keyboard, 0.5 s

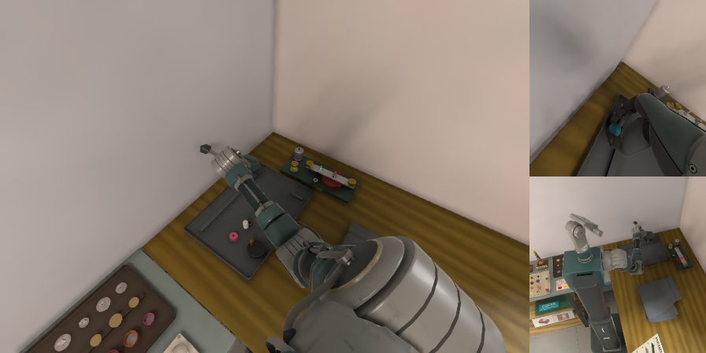R -77 658 588, -8 99 9, 53 -4 85, 18, tips 15 28 124, 24 61 125, 6 62 125, -10 39 59, -21 39 53. Base. Head -46 48. Camera 683, 0 75 67, 100 0 0

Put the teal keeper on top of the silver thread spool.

> d25 r81 w12 q3 x15 ring 0 1 -1 little 0 1 -1
